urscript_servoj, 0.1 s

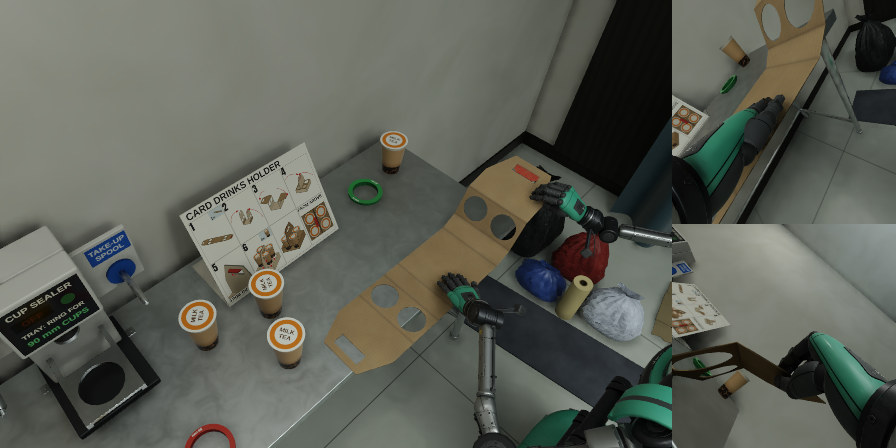R joints 17 66 -22 108 69 25 -27, 612 -284 152, 95 17 -28, 20 38 90, 2, tips 15 37 124, 19 54 126, 4 54 125, -12 52 120, -28 49 109. L joints 60 43 -63 105 44 -53 24, 564 68 -24, 10 -7 -99, -82 56 -12, 30, tips 55 -103 75, 27 -144 97, 5 -153 102, -17 -145 97, -40 -123 85. Torso joints 181. Base. Camera 261 850 1233, 47 -45 -76, -68 -73 1
servoj([0.2940, 1.1592, -0.3753, 1.8884, 1.2099, 0.4444, -0.4709]) # right
rq_move(251) # right
set_thumb([0.015, 0.037, 0.124]) # right
set_index([0.019, 0.054, 0.126]) # right
set_middle([0.004, 0.054, 0.125]) # right
set_ring([-0.012, 0.052, 0.120]) # right
set_little([-0.028, 0.049, 0.109]) # right
servoj([1.0556, 0.7489, -1.0978, 1.8249, 0.7736, -0.9174, 0.4241]) # left
rq_move(175) # left
set_thumb([0.055, -0.103, 0.075]) # left
set_index([0.027, -0.144, 0.097]) # left
set_middle([0.005, -0.153, 0.102]) # left
set_ring([-0.017, -0.145, 0.097]) # left
set_little([-0.040, -0.123, 0.085]) # left
set_torso([0.181])
set_base([0.000, 0.000, 0.0000])

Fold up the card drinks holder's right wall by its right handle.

servoj([0.2986, 1.1569, -0.3773, 1.8857, 1.2088, 0.4413, -0.4697]) # right
rq_move(219) # right
set_thumb([0.015, 0.029, 0.124]) # right
set_index([0.019, 0.065, 0.126]) # right
set_middle([0.004, 0.063, 0.125]) # right
set_ring([-0.012, 0.061, 0.120]) # right
set_little([-0.029, 0.060, 0.110]) # right
servoj([1.0696, 0.7331, -1.1101, 1.7992, 0.8051, -0.9507, 0.4039]) # left
rq_move(215) # left
set_thumb([0.056, -0.103, 0.075]) # left
set_middle([0.006, -0.140, 0.114]) # left
